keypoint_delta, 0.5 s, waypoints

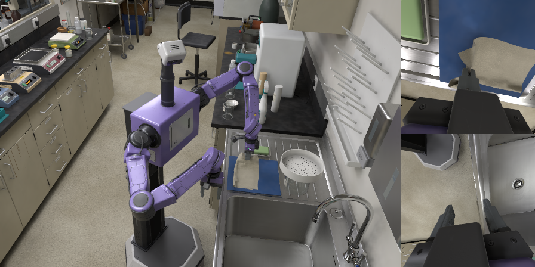R 89 1086 1060, 0 100 0, 99 0 -12, 61. L 301 1148 1407, 1 99 11, -14 11 -98, 2. Base. Camera 1233, 2 58 81, 100 -4 0

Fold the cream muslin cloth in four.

R500500500 L499494490501498512500499503 B500500500
